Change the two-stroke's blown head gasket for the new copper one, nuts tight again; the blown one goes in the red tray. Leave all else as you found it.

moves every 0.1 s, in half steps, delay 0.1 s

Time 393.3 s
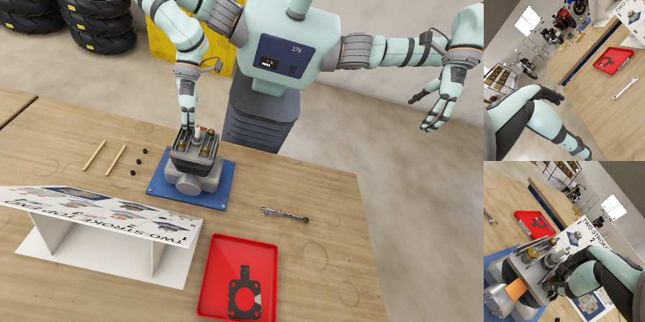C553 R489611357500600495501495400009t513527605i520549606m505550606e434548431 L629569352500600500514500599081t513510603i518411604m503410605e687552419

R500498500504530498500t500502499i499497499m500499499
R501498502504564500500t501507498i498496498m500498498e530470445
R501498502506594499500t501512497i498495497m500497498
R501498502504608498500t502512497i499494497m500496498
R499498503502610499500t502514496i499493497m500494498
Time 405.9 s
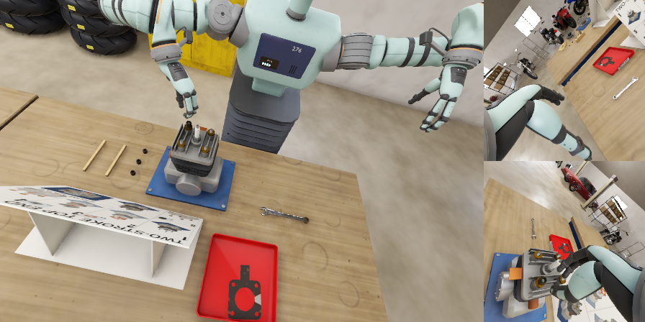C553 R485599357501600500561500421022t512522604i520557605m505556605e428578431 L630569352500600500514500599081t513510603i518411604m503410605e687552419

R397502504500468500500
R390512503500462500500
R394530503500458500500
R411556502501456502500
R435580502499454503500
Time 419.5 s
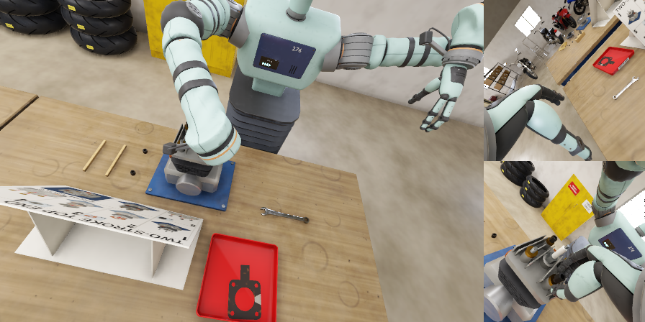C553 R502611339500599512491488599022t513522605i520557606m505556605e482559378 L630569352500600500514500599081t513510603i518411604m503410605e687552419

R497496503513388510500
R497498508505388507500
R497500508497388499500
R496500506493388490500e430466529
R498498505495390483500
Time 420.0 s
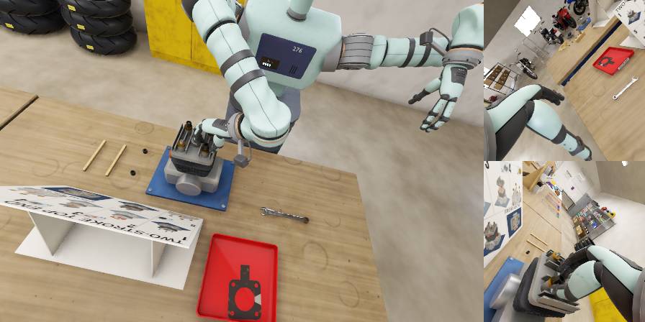C553 R502611339485599507409483539022t513522605i520557606m505556605e492545381 L630569352500600500514500599081t513510603i518411604m503410605e687552419

R497496503497392479500
R497496503501392482500
R497496503503392488500
R497496503505392491500
R496498502504392494500
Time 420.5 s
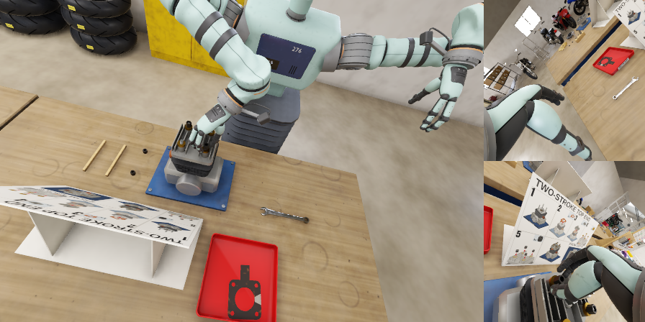C553 R502611339498600499421498439022t513522605i520557606m505556605e467540393 L630569352500600500514500599081t513510603i518411604m503410605e687552419

R496500502503398497500
R496498502501438497500
hold
hold
hold
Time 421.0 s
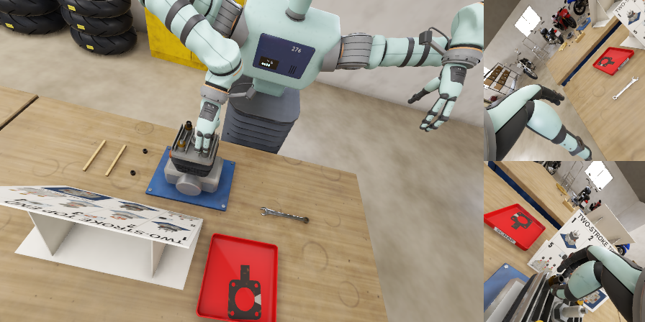C553 R502611339500600500469500405022t513522605i520557606m505556605e451544403 L629569352500600500514500599081t513510603i518411604m503410605e687552419

R498500501502498499500t500506500i500494500m500496501
hold
Rt500506500i500494500m500495500
Rt500506500i500493500m500494500
R499498503t500500499i500494500m500494500
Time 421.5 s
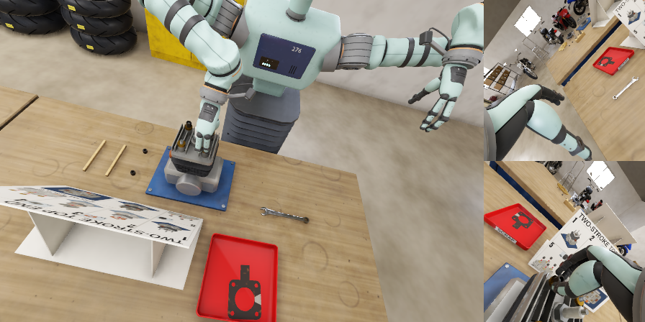C553 R502611339501600501470501405012t513527605i520551606m505552605e451544404 L629569352500600500514500599081t513510603i518411604m503410605e687552419

R499498503501504502500t500500499i500493499m500495499
R499498503500514500500t500504499i500497499m500499499
R499498503498530501500t500510498i499496498m500498498
R499498503498562501500t501514497i498495498m500497498
R499496503499590503500t502515496i498494498m500496498
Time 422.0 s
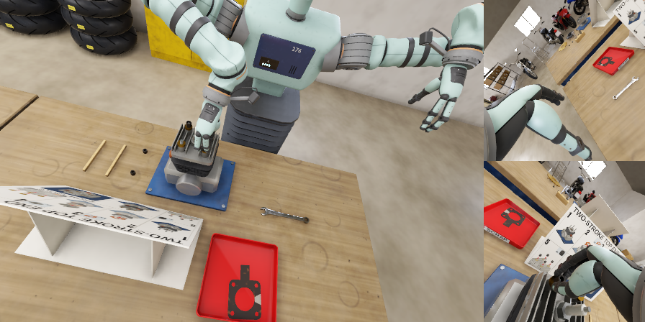C553 R502611339501600501445501416007t512528605i521547606m505548605e456542399 L629569353500600500514500599081t513510603i518411604m503410605e687552419

R501498502497600503500
R500498500498602505500t503513496i498492497
R500498500499602507500
R500498500498604510500
R500498500500604511500e569526459
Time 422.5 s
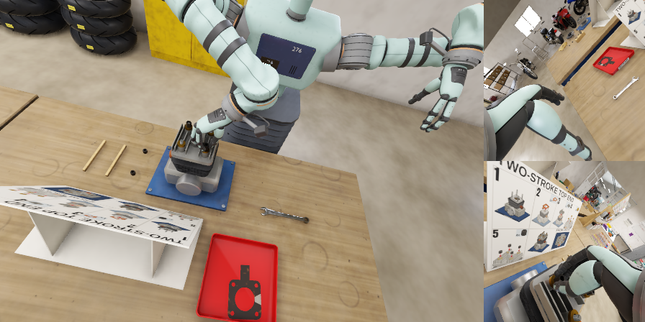C553 R502611339496600501400496499006t510529605i520547606m506548605e478541387 L630569352500600500514500599081t513510603i518411604m503410605e687552419

R498498501502602510500t505513496
R498498501503602507500
R498498501502602504500
R496498502498602501500
R496498502495602498500
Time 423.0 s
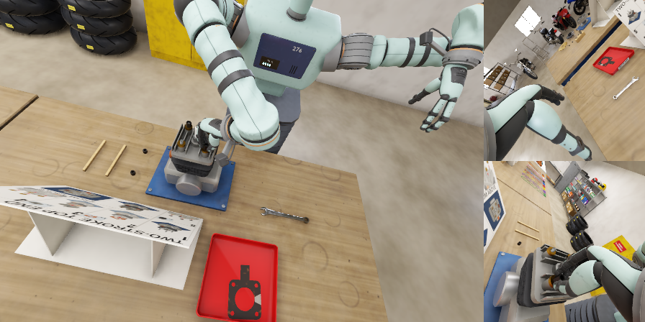C553 R502611339495600508445490583006t511530605i520548606m506548605e489550380 L630569352500600500514500599081t513510603i518411604m503410605e687552419

R496498502492602497500t506512496m499495498
R495498504491602500500
R496500506491602500500
R497500503492602501500
R497498503494602501500
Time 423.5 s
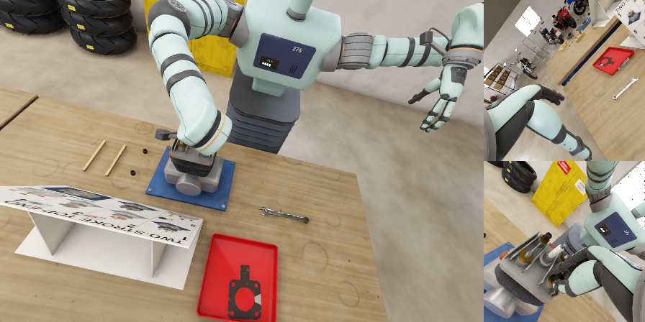C553 R502611339500600503530497595005t513530605i521549606m505547605e475561380 L630569352500600500514500599081t513510603i518411604m503410605e687552419

R497498503496604500500
R497498503497604499500t502512496i498490496m500498499
R497498503497604499500
R497498503498604501500
R499498503498604501500
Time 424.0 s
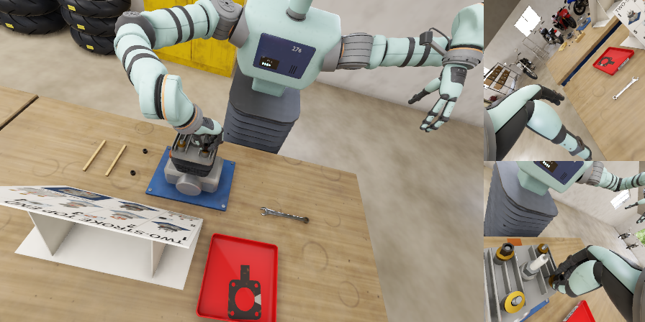C553 R502611339498600501596502527005t512529605i521548606m505547604e452576392 L630569352500600500514500599081t513510603i518411604m503410605e687552419

R499498503499604503500e455526551
R499496503499604503500
R501496502499604503500
R501496502499596503500
R501496502498558501500t505513496
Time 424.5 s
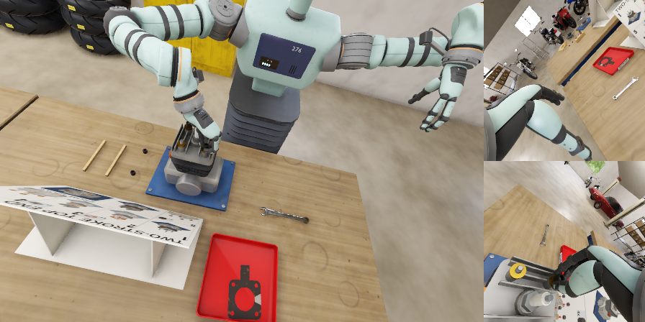C553 R502611339496600505570506429005t512529605i521548606m505547604e439580406 L629569352500600500514500599081t513510603i518411604m503410605e687552419

hold
hold
Rt505511497m500499500
Rt504507498i498494498
Rt501503499i499498499m500499500
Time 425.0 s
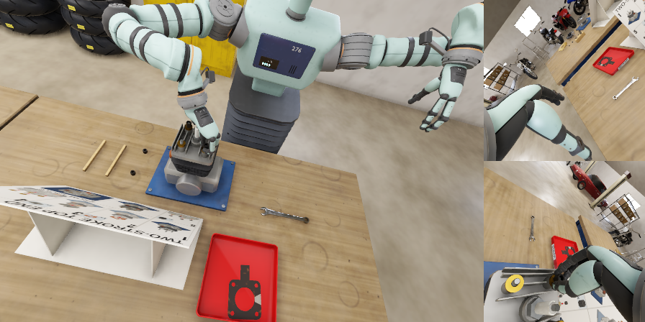C553 R502611339497600504564506423006t512529605i521548606m505547605e439579407 L629569352500600500514500599081t513510603i518411604m503410605e687552419

Rt499500500i500501500m500501500
R501496502500498500500t500499500i500501500
R501496502500496500500t500499500i500502500m500503500
R499498503500486500500t501498500i500503500m500503500
R499498503499468498500t501495500i500507500m500506500
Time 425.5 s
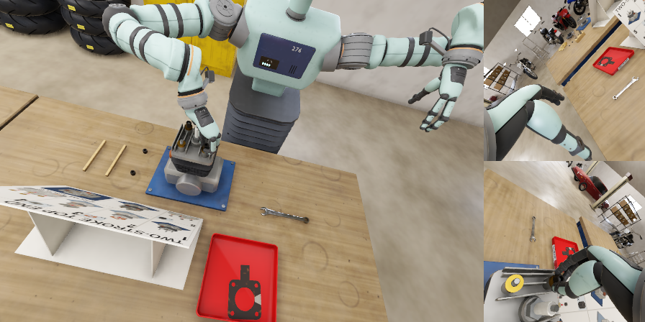C553 R502611339496600504566506425010t512526605i521550606m505549605e439579407 L629569352500600500514500599081t513510603i518411604m503410605e687552419

R499498503499436498500t501495499m500506500
R499498503498406496500m500505500
R499498503498394495500t500499500i499502500
R499496503498392495500
R501496502500392496500m500501500
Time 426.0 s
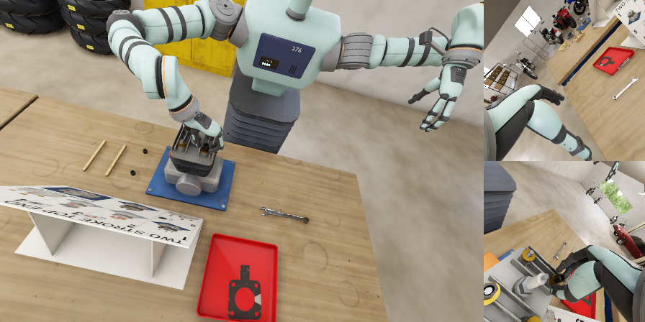C553 R502612339499600500600501503022t513522605i520556606m505556605e445579398 L629569352500600500514500599081t513510603i518411604m503410605e687552419

R501496502501390497500
R501496502501390497500
R501496502502392499500
R499498503504392498500
R499498503508392499500
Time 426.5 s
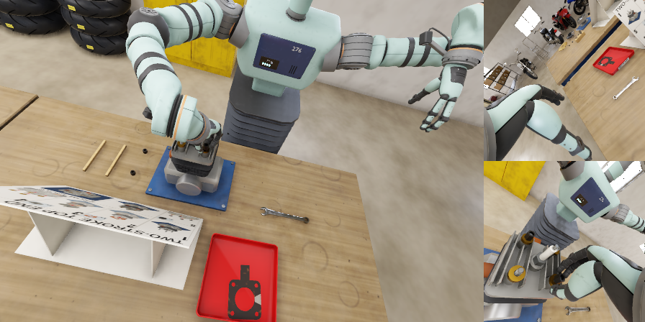C553 R502612339502600502556497583022t513522605i520557606m505556605e462569385 L630569352500600500514500599081t513510603i518411604m503410605e687552419

R501496502513392501500
R500494500516394502500
R500494500516394506500
R501494502515392509500
R498496505508390508500
